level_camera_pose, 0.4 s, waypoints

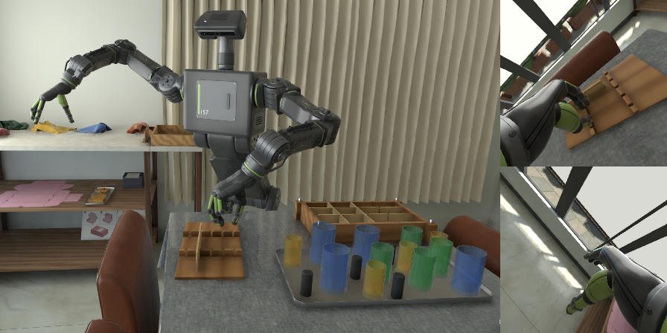R -703 212 1462, 0 100 0, -87 0 -49, 96, tips 15 -12 123, 21 106 124, 4 106 125, -13 107 122, -28 104 102. L -41 376 962, 1 100 2, 100 -2 6, 18, tips 15 -30 124, 23 -63 125, 6 -63 125, -10 -40 66, -22 -39 59. Base. Camera 1219, 1 24 97, 100 -4 0
R324553615500600500413500451096t500500500i500500500m500500500r500500500l500500500 L490594491501600502600498506018t500500500i500500500m500500500r500500500l500500500 B500500500

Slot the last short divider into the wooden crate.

L472597482501600500600499506017i500501500m499500500
